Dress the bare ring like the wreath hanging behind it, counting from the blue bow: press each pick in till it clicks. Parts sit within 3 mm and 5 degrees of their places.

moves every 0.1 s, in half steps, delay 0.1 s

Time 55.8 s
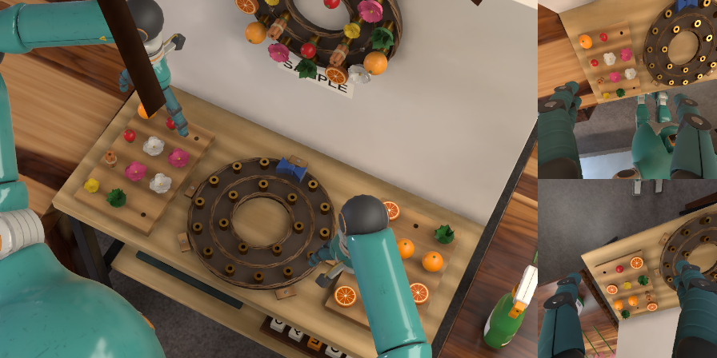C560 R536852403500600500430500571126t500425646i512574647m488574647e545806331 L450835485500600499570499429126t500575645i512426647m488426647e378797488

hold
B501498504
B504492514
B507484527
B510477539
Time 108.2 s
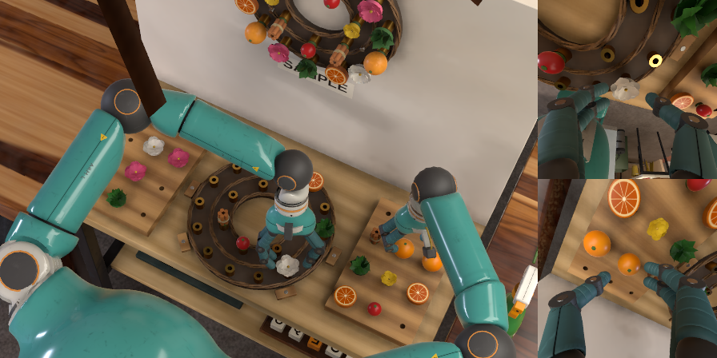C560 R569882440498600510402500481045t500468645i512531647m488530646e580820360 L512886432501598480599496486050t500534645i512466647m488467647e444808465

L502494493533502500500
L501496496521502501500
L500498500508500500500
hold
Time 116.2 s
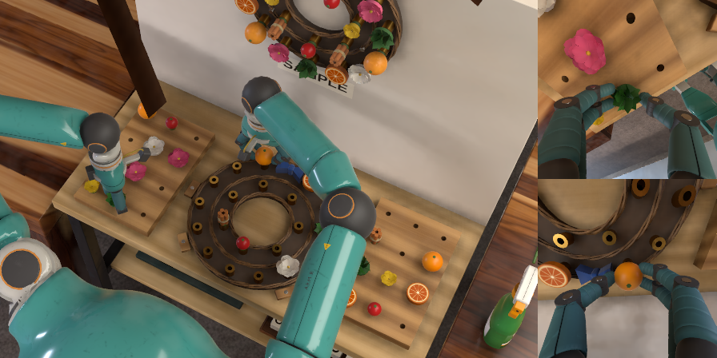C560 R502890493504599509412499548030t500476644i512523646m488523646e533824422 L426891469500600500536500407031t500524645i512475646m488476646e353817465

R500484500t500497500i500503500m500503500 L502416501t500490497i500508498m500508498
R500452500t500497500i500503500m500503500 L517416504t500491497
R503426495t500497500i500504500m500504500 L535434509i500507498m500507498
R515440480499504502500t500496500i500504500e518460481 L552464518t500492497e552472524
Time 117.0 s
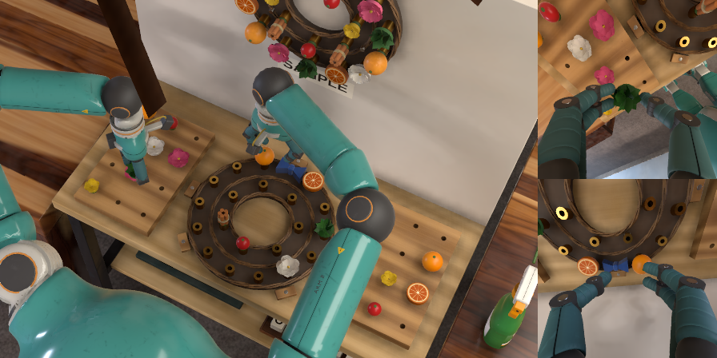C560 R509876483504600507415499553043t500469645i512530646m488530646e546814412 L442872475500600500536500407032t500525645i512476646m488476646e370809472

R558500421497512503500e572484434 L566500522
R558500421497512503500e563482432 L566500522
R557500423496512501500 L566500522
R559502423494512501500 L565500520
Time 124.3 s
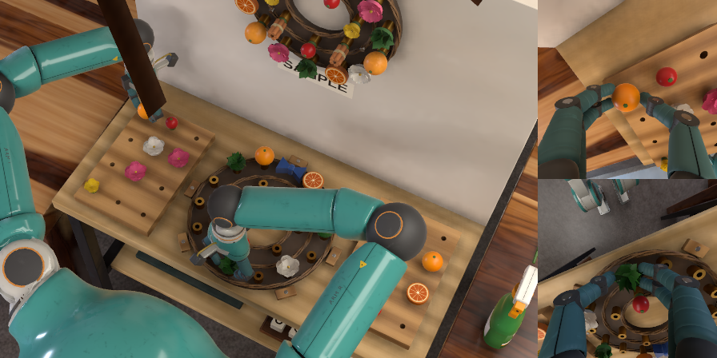C560 R484892432499600501434499575030t500475644i512523645m488522645e550808406 L438892523500600500553501415031t500524645i512476647m488475647e379820479

R500504498t500507498i500495499m500495499 L499486502t500496499i500504499m500504499
R500502498t500499500i500501500m500501500 L498468500t500497499i500503499m500503499
R500494498t500498500i500502500m500502500 L500438500i500502499m500502499
R500482498t500497500i500502500m500502500 L503414495t500498499e501466489
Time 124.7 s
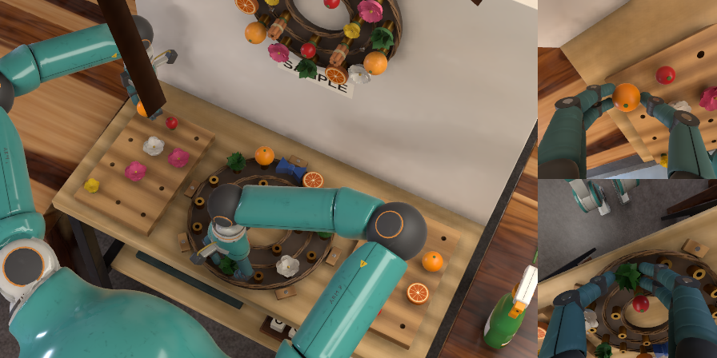C560 R484892432499600500434499575033t500474645i512524646m488524646e550808406 L437887523500600500553500415032t500525646i512476647m488475647e378818479

R500452500 L511414472500494500500t500497499e501460487
R506426499t500497500i500503500m500503500 L521430445498486500500t500495498i500504499m500504499
R525432492500502500500i500504500m500504500 L531460420498482500500t500492498i500505499m500506499
R552454485500506500500t500496500i500505500m500505500 L537488404500480502500t500491498i500506499
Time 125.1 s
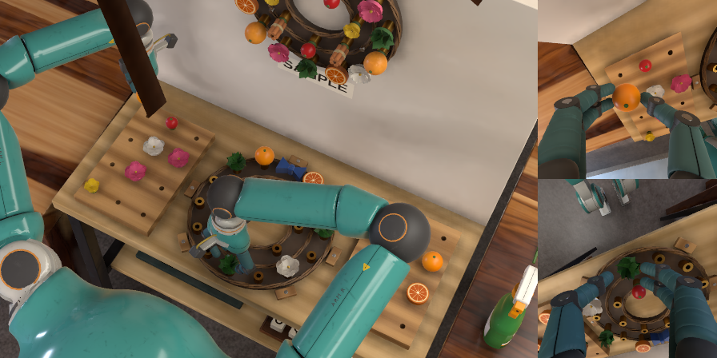C560 R485880432499600500434499575039t500471645i512527646m488527646e552802400 L441870515500600500558500419032t500525645i512476646m488475646e377811476

R577476478500508500500t500496501i500505501m500505501e555494432 L542502398500480502500t500491498i500507499m500507499
R590492473500508500500t500496501e561504422 L544502398500480500500t500492498
R596500473500508498500i500503500e561512418 L542500398498478499500t500494498i500506498m500506498
R598500473498508499500m500502500e557518415 L540500399498478499500t500495499i500504499m500505499
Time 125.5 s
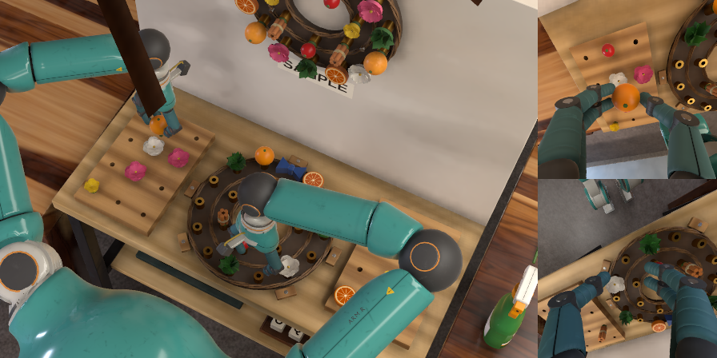C560 R502876427499600501439499579048t500467646i512532647m488532647e566803384 L450870493499600501570501428031t500524645i512476647m488475647e379808475

R598500471498508500500i500501500e549520411 L540502399500478500500t500496499i500503499m500503499
R598502471500508500500e541522411 L542502398500478500500t500496499
R596500473500508498500e535522412 L542500398498480500500t500496499i500502500
R594502474500508498500e525522419 L541504403498480500500
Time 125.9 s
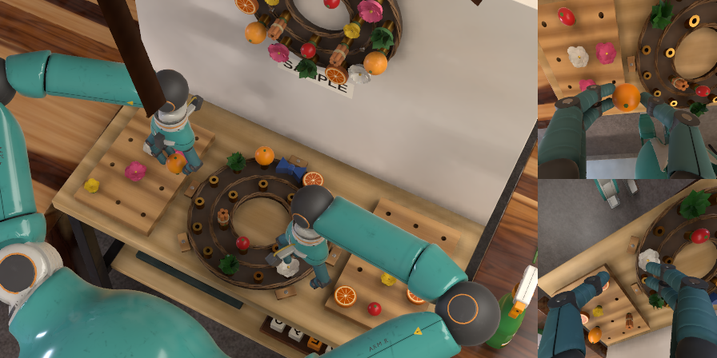C560 R523876420498600500443499582050t500466646i512533647m488533647e576808364 L460869471500600501580501441032t500525645i512476646m488475646e388802475

R579508478500508498500 L533510419498480499500
R558516483500506498500 L526516440500482498500e540482494
R529524493 L512524468
R510528499 L504528491t500497499i500503499
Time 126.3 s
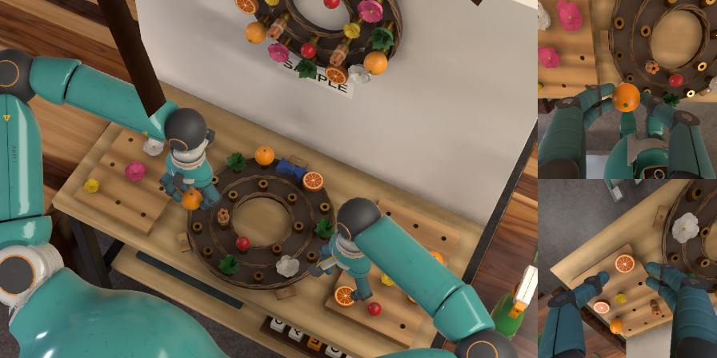C560 R539878416499600500448499585050t500466646i512533647m488534647e579812353 L467872455500600500588500452033t500525645i512475647m488475646e397799474

R500522500 L500524500
R498512500 L500512502
L500504500t500496499
R500502500 Lt500495498
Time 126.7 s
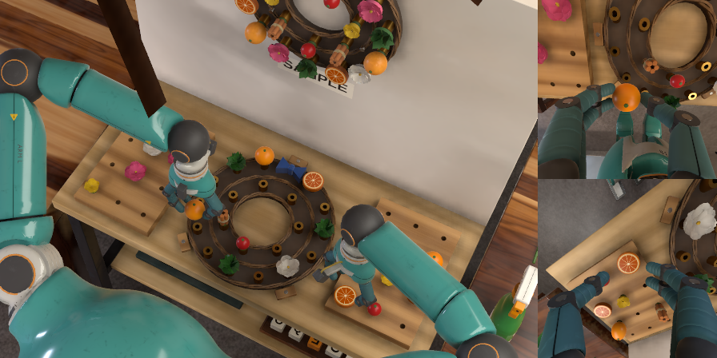C560 R539882416499600500447500585050t500466646i512533647m488534647e579813354 L467876454500600500588500452033t500525645i512476647m488475646e398800475

Li500503499m500504499
Lt500495499
R500502500 L500502502t500493499i500505499m500505499
R498520500500502502500 L500518506500498500500t500492498i500506498m500506498
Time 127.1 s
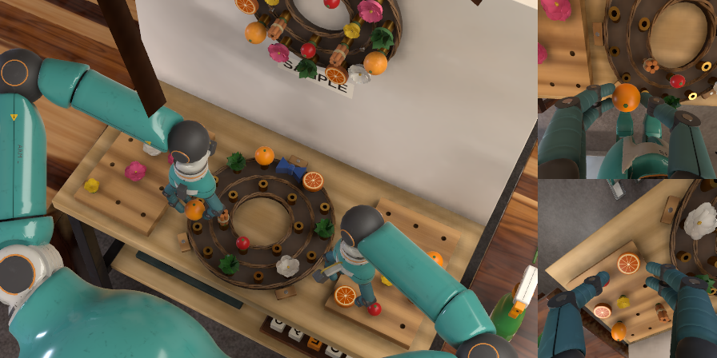C560 R539882416499600500447500585050t500466646i512533647m488534647e579813354 L467876454500600500588500452032t500525645i512476646m488475646e398801475

R498538499 L501534510i500506499m500506499
R500542500 L501540506t500494498i500505499
R500536500 L500538502t500492498i500506499m500507499
R500526500 L500532500t500485495i500512497m500512497
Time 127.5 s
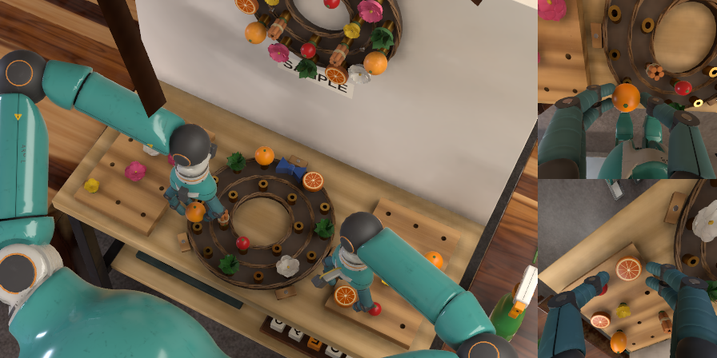C560 R539890416499600500448499586050t500466646i512533647m488534647e580816355 L467883456500600500588500453032t500524645i512476647m488475646e399804477

R500518500 L500526500t500480492i500516495m500517495
R500512500 L500524500m500516495
Rt500504500i500496500m500496500 L500526500t500481493e509504502
R500502500t500505500i500495500m500495500 L500526500
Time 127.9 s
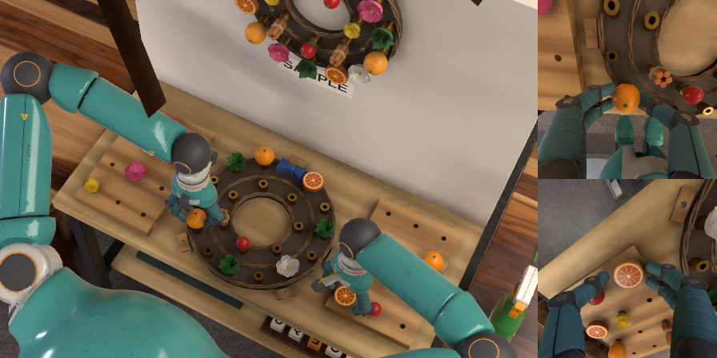C560 R539893416499600500448499586050t500466646i512533647m488533647e580817356 L467889455500600500588500453030t500523645i512477646m488476646e401806478

Rt500505500i500495500m500495500 L498524500
Rt500504500i500495500m500495500 L499524502
Rt500507498i500495499m500495499 Lt500480493i500516496m500516496
Rt500502500i500498500m500497500 Lt500479492i500517495m500517495
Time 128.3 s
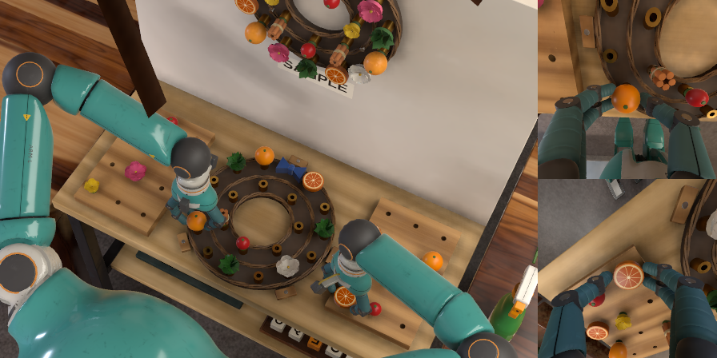C560 R539894416499600500448499586039t500471646i512528647m488528647e580817356 L467890455500600500588500453029t500523644i512477646m488476646e401806478

Rt500505499i500497499m500496499 Lt500478491m500518495
Rt500509497i500493498m500493498
Rt500511497i500492498m500492498 Li500518495
R501500504 Lt500477491m500519495
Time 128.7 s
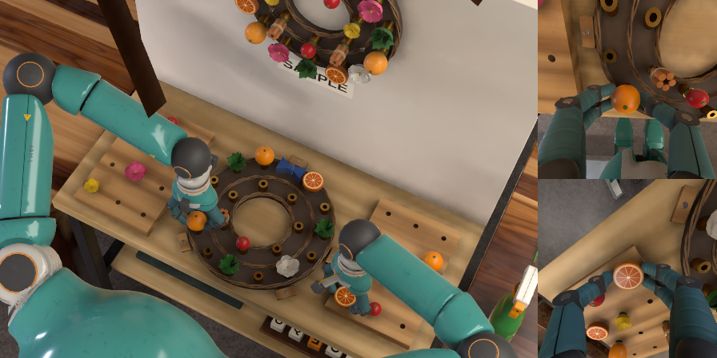C560 R539894416499600500448499586036t500473645i512526646m488527646e580817356 L467890455500600500588500453029t500523644i512477646m488476646e401806478

Rt500508498i500493499
Ri500494499m500493499 Li500519494m500520494
hold
Rt500507499m500494499
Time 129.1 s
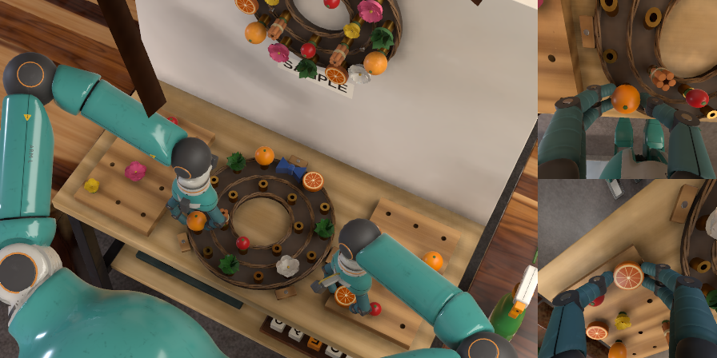C560 R539893416499600500448499586036t500473645i512526646m488527647e580817356 L467890455500600500588500453029t500523644i512477646m488476645e401806478

Ri500495499
Rt500506499m500495499 L499514502
Ri500496499 L499504502
R500494502t500505499i500497499m500496499 L500500502t500487496i500510498m500510498
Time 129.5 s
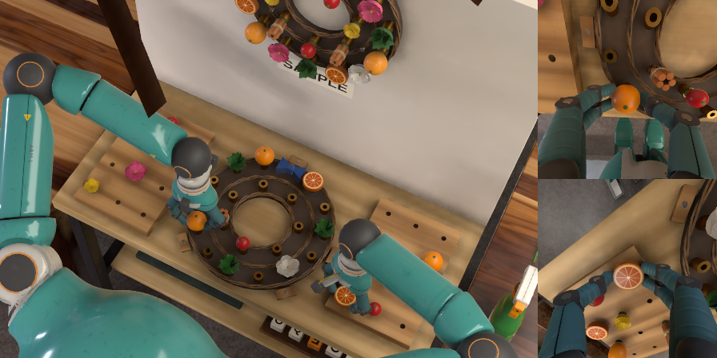C560 R539894416499600500448499586037t500473646i512526646m488527647e580817356 L467890455500600500588500453029t500523644i512477646m488476646e401806478

R500480502t500504499m500497499 Lt500499500i500501500m500501500
R500454500i500498500 L500498502t500501500i500499500m500499500
R500424500t500503499e492474486 L500492502t500502500i500497500m500498500
R490414502498502500500t500504499i500497500m500496499e488466495 L500468500t500502500i500497500m500497500
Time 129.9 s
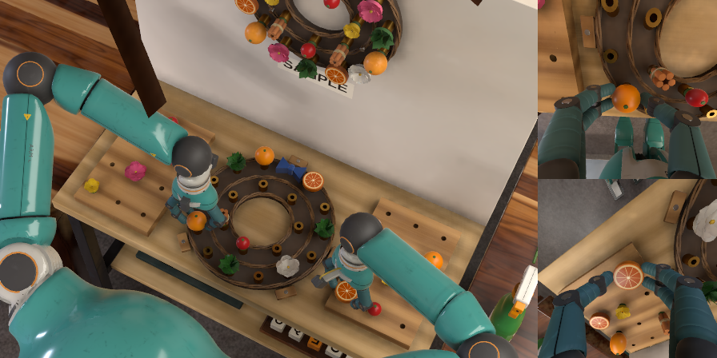C560 R539884416499600500448499586037t500473646i512527647m488528647e579814354 L467889455500600500588500453034t500526645i512475646m488474646e401806478

R473424509498504500500t500505499i500496499 L500436500
R456450515500506498500m500495499 L490434509t500503500i500497500m500498500
R441478521500508500500i500496499 L472454526t500504500i500497500
R434496523500508500500 L453478543m500498500
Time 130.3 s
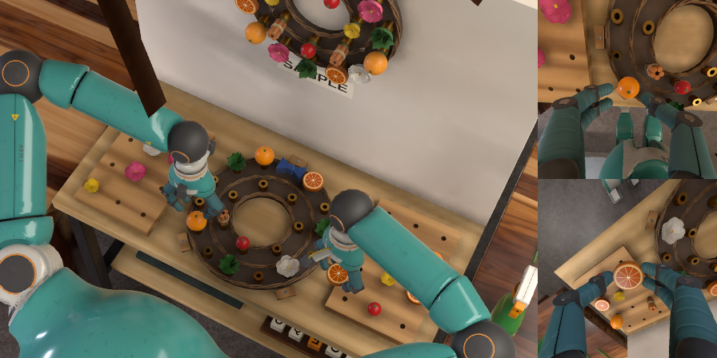C560 R530872419499600500452500588037t500472646i512526647m488527646e576808360 L465877458500600500588500453040t500528645i512472646m488472646e394802475

R432502524500508500500 L438492557i500498500e424510493
R432502524500508500500e473478563 L432498565t500501500e419514490
R434500523500508500500e468478562 L430500566e420520488
R432500524500508502500e467480562 L430502566t500501500e424522485
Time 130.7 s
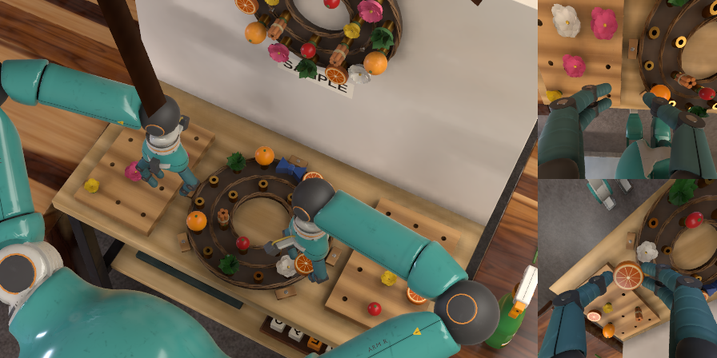C560 R515872424500600500458500591037t500472646i512526647m488527646e570803374 L450876471500600500588500453043t500530645i512470646m488470646e377806473

R432500524500508502500 L430500566
R440504522500508500500 L439504559500500500500
R453512518500506500500 L450514548
R470520512500504502500 L469520531
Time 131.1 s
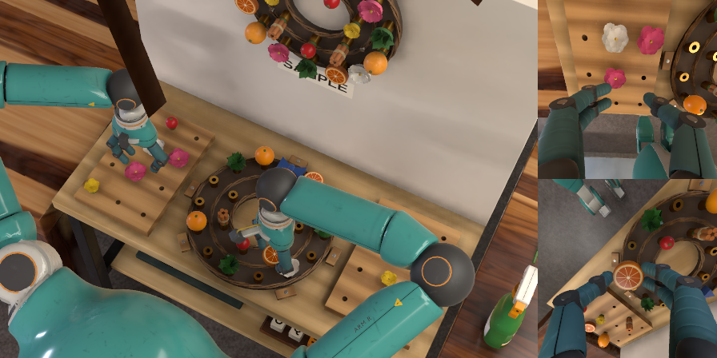C560 R502873429500600500463500593037t500472646i512526647m488527646e562801387 L436878484500600500588499453044t500531645i512470646m488470646e364811470

R489528505 L487526512
R500528500m500496500 L499526502
R502518500 L502518500
R500508500 L502508500
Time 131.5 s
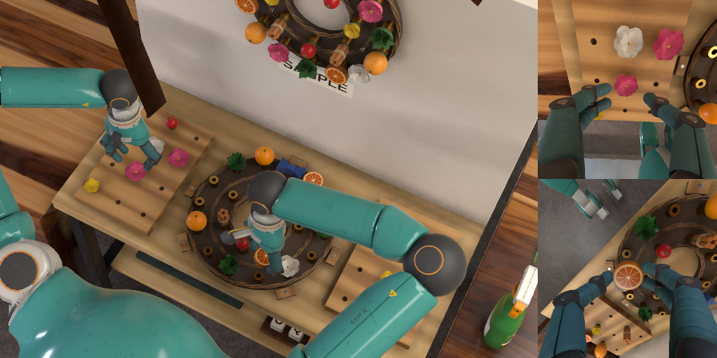C560 R501878429499600500464500593037t500472646i512526647m488527647e562803389 L435882485500600500588500453044t500531645i512470646m488470646e363812470

Rt500504499i500497500
Ri500498500m500497499
hold
Rt500503499m500498499
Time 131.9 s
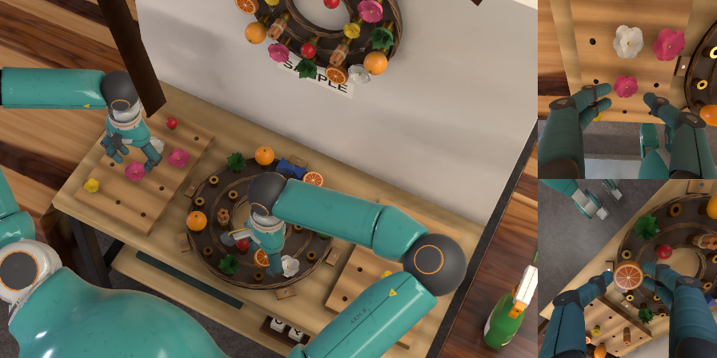C560 R501879429499600500463500593037t500472646i512527647m488528647e562803390 L435883485500600500588500453044t500531645i512470646m488470646e363812470

hold
R500500498m500497499
Rt500504499i500497499m500496499
Rt500506499i500496499m500495499
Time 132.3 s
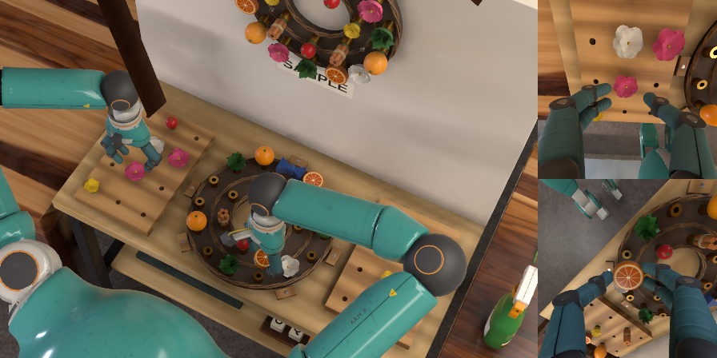C560 R501879429499600500463500593037t500472645i512527647m488527647e562803389 L435883485500600500588500453044t500531645i512470646m488470646e363812470

hold
Ri500496499
hold
R498504499t500505499m500496499 L498504500
R488518493i500497499e490500511 L498520499500502500500
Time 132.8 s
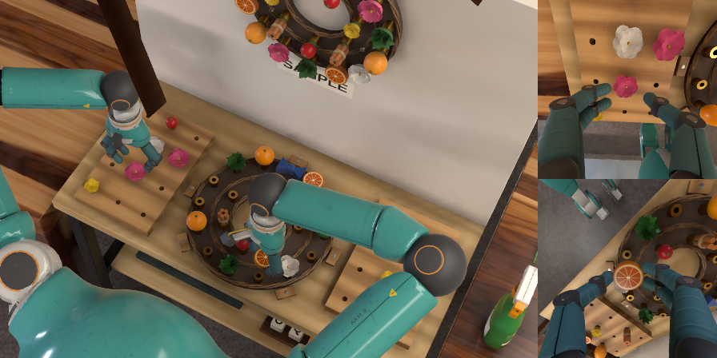C560 R500879429499600500463500593037t500473646i512526647m488527647e562803390 L435883485500600500588500453044t500531645i512470646m488470646e363813470

R479536489500500498500t500504499e485502522 L498536499
R482540492 L498538500
R493538498t500506498i500496499m500495499 L500534502t500497500i500504500m500503500
R500532500t500513496i500490498m500490498 L500526500t500496500m500504500
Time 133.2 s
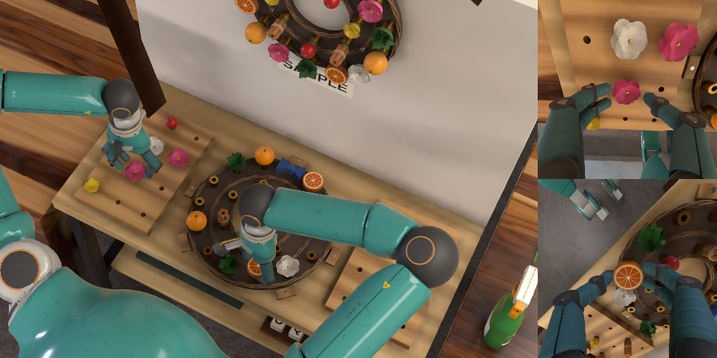C560 R497887428500600500463500593037t500472646i512526646m488527646e560805394 L434891485500600500588500452043t500531645i512471646m488470646e363815471

R502526500t500521493i500484496m500484496 L500518500i500504500
R500524500t500523492i500482495m500481495 L500512500t500496500i500504500m500504500
R500526500 L500506500t500500501i500500501m500500501
R500526500t500521492i500484495m500482495 L500502500t500493498i500505499m500505499
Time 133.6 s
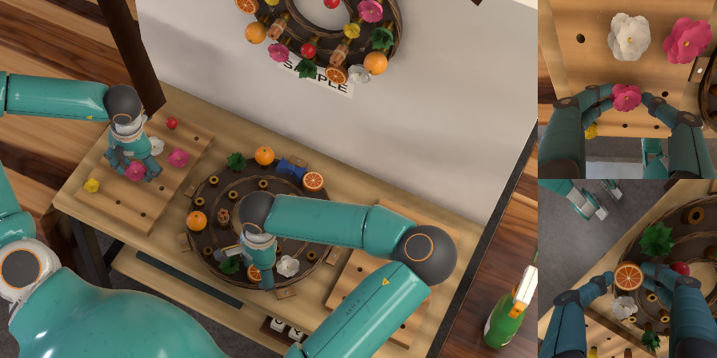C560 R497892428500600500463500593034t500474645i512525646m488526646e560808396 L434893485500600500588500452035t500527645i512475646m488474646e364816472

R502526500t500520493i500485496m500484496 Lt500483494i500513496m500513496
R502524500m500485496 Lt500475491i500520494m500519494
Rt500521493m500485496 Lt500479493i500517495m500517495
R502512500t500522493i500485496m500484496 Lt500481493i500516495m500516495
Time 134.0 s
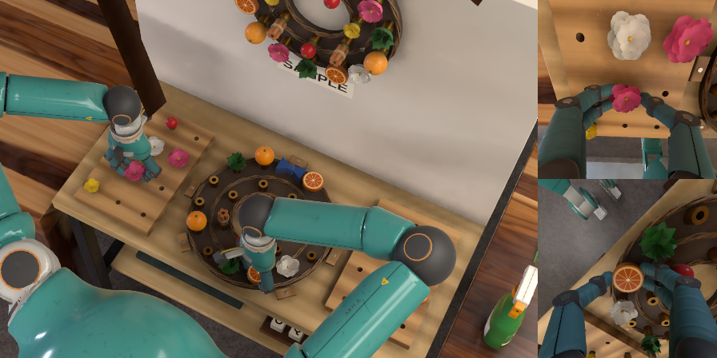C560 R497893428499600501463499593034t500474645i512524646m488526646e560809396 L434893485500600500588500452030t500523644i512477646m488476646e364816472

R502504500t500517495i500488497m500487497 L500498502t500483494i500514496m500514496
R502502500t500506498i500496499m500495499 L500486502t500485495i500513496m500513496e499492496
R502500500t500499500i500501500m500501500 L500468500t500487496i500512497m500512497e498484492
R502492500t500498500i500502500m500502500 L500438500i500511497m500511497
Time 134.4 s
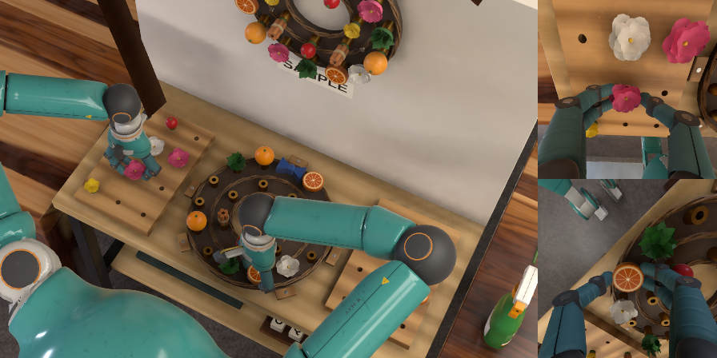C560 R497893428499600500463500593036t500472645i512525646m488527646e560809396 L434890485500600500588500452030t500524645i512477646m488476646e363814471

R501480498t500497500i500503500m500503500e498482490 L503416497t500488496i500510497
R501450498t500497500i500503500m500503500 L516416481498494500500m500510497
R503426497t500500501i500501500m500500501 L528430464498486500500t500489497m500510498
R525428492500492500500t500506499i500496500m500496500 L542460448500482500500i500509498m500509498
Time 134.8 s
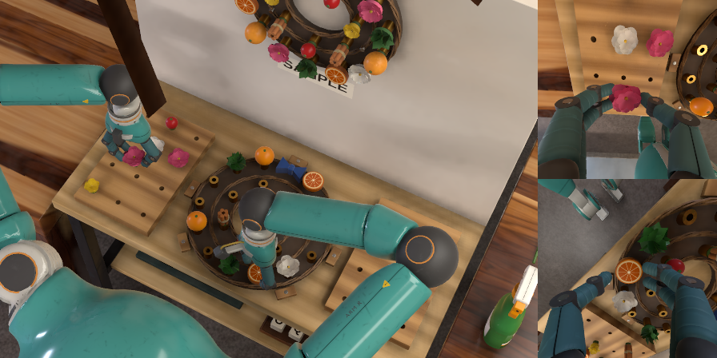C560 R498883427499600500463500593042t500469645i512529646m488530646e560804392 L438873481500600499590499456031t500524645i512476646m488476646e364809469

R551448483500484500500t500502500i500499500m500497500 L552488437500480500500e548472510
R576472474500478500500t500506499i500495500m500495499 L557500434500478500500e554470511
R591490468500476500500t500499500i500501500m500500501 L557502432500478500500t500490497e563472511
R597500467498476499500t500498501i500501501m500501501 L555502432498480500500i500508498m500508498e567476510
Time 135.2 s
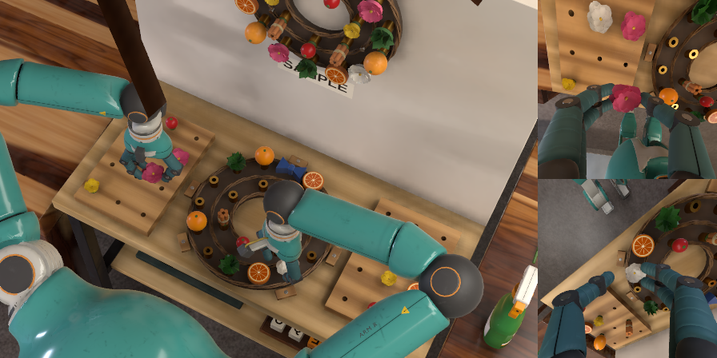C560 R513875422499600500450499587034t500474645i512525646m488526646e570804376 L450872467500600500596500471031t500524645i512476646m488476646e376803472

R597502467500476498500t500497501 L555500434498480500500e569472505
R597502467500476500500 L555500434500478500500t500491497
R597500467500474500500 L555500434500478500500
R597500467500474498500 L557500434500478498500
